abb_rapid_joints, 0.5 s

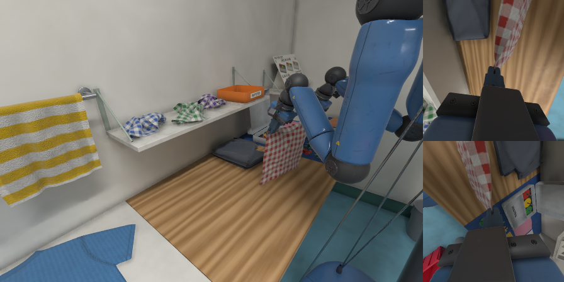R joints -19 -5 134 -8 -105 -75, 437 -125 1085, 44 0 -90, 90 1 44, 2. L joints -22 -4 133 -10 -105 -73, 437 113 1086, 44 0 -90, -90 0 -44, 2. Torso joints 814. Base. Camera -117 735 1408, 79 -46 -41, -52 -85 -6
T_ROB_R: MoveAbsJ [-19.1,-4.9,134.2,-8.4,-104.5,-75.2], vmax, fine, tool0;
T_ROB_R: g_MoveTo 2.4;
T_ROB_L: MoveAbsJ [-21.5,-4.0,133.4,-9.5,-105.0,-72.9], vmax, fine, tool0;
T_ROB_L: g_MoveTo 2.4;
Set_torso [814.1];
Set_base [0.0,0.0,0.0];

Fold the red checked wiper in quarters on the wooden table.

T_ROB_R: MoveAbsJ [-19.1,-4.7,133.9,-8.4,-104.5,-75.2], vmax, fine, tool0;
T_ROB_R: g_MoveTo 0.1;
T_ROB_L: MoveAbsJ [-21.4,-3.9,133.2,-9.4,-104.9,-73.0], vmax, fine, tool0;
T_ROB_L: g_MoveTo 0.0;
Set_base [-41.4,101.3,-8.2];
